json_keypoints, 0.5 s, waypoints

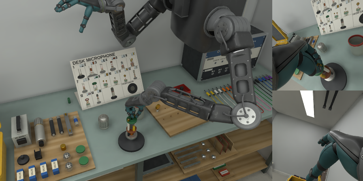R 583 -62 629, 76 30 -57, 61 -7 79, 96, tips 15 -12 123, 21 106 124, 4 106 125, -13 107 122. L 377 113 184, 0 1 -100, -64 77 1, 3, tips 16 -37 124, 24 -56 125, 6 -53 125, -10 -42 56. Base. Camera 734 885 1009, -33 -71 -62, -91 41 2
{"right": {"points": [491.1, -98.4, 697.5, 547.3, -57.9, 583.7, 618.4, -65.9, 675.0], "thumb": [15.0, -12.1, 123.1], "index": [21.1, 105.7, 124.2], "middle": [4.0, 106.3, 125.3], "ring": [-12.5, 106.7, 121.6]}, "left": {"points": [376.3, 110.8, 304.3, 369.5, 121.4, 184.4, 384.0, 103.8, 184.2], "thumb": [15.8, -36.7, 123.7], "index": [23.9, -56.1, 124.6], "middle": [5.9, -53.0, 125.4], "ring": [-10.0, -42.3, 55.7]}, "base": [0.0, 0.0, 0.000]}

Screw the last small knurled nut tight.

{"right": {"points": [490.9, -99.1, 697.2, 547.0, -58.6, 583.3, 618.1, -66.6, 674.5], "thumb": [14.9, -12.0, 123.1]}, "left": {"points": [378.0, 111.4, 305.0, 381.3, 121.4, 185.0, 375.5, 102.3, 185.0], "thumb": [14.6, -45.3, 121.0], "index": [23.1, -52.3, 123.3], "middle": [5.6, -48.4, 122.8], "ring": [-10.0, -42.3, 55.6]}, "base": [-0.5, 0.1, 0.000]}
